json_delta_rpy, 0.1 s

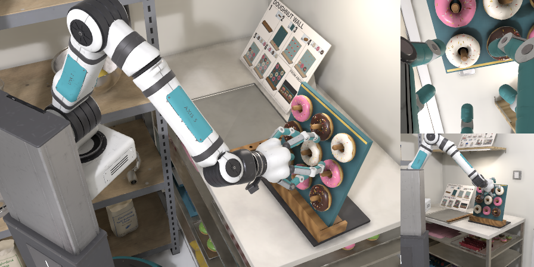R 275 -566 323, 85 -41 -31, 44 26 86, 88, tips 0 -52 147, 49 -16 147, 31 42 146, -30 42 146, -49 -17 146. Base. Camera -563 -835 1146, 62 43 -66, 54 -84 -3

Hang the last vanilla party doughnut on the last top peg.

{"arm": {"position": {"x": -0.6, "y": 0.7, "z": 0.0}}}
